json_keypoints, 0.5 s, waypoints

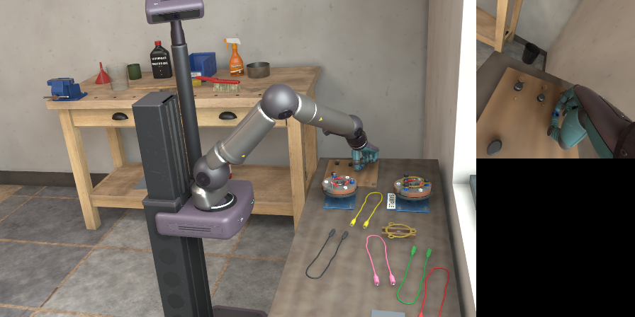R 492 331 5, 0 0 -100, 32 95 0, 2, tips 18 34 106, 19 58 108, 7 44 68, -10 40 61, -21 40 55. Base. Camera 662 -1427 829, -31 87 -39, 95 29 -10
{"arm": {"points": [492.1, 331.0, 124.7, 488.0, 320.6, 4.8, 495.1, 341.5, 4.7], "thumb": [18.2, 33.9, 105.6], "index": [18.5, 58.2, 107.7], "middle": [6.6, 43.6, 68.2], "ring": [-9.7, 40.0, 60.5], "little": [-20.8, 39.9, 54.9]}, "base": [0.0, 0.0, 0.000]}

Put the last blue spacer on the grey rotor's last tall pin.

{"arm": {"points": [481.0, 289.2, 195.7, 474.0, 282.3, 75.7, 487.3, 297.2, 75.7], "thumb": [18.7, 38.7, 103.2], "index": [19.5, 52.5, 105.1], "middle": [6.6, 43.6, 64.3], "ring": [-9.6, 41.0, 56.7], "little": [-20.8, 40.0, 52.2]}}
